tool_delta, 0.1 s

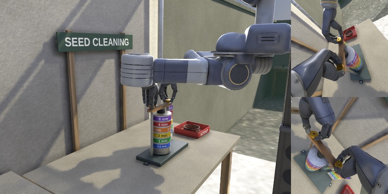R 115 284 1234, 0 100 0, -96 0 27, 20, tips 15 30 124, 22 64 126, 4 66 126, -13 59 122, -27 61 110. L 32 285 1113, 0 100 0, -27 0 -96, 20, tips 17 -30 124, 21 -65 125, 4 -65 125, -13 -60 122, -28 -61 109. Base. Camera 561, 0 21 98, 100 0 0

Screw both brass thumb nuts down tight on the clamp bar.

R499501500500500546485t501514496i499490497m500493498r500500500l500500500 L499499500500500546485t498483494i500506498m500507498r500500500l500500500 B500500500
